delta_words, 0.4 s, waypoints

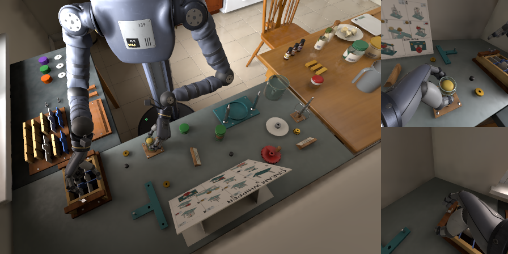R -413 734 187, 34 82 -47, -74 -7 -67, 60, tips 15 9 124, 23 84 126, 6 84 125, -10 41 66, -21 39 60. L -221 836 408, -62 74 -26, -38 0 92, 41, tips 16 -17 124, 24 -73 125, 8 -73 125, -10 -43 56, -22 -42 51. Base. Camera 1655, -3 86 50, 100 4 0

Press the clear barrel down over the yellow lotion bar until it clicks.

R right 0 open 1t500500500i500500500m500500500r500500499l500500499 L down 6 tipaway 0 close 14t506448476i497528491m498528488r500500500l501500501 B500500500
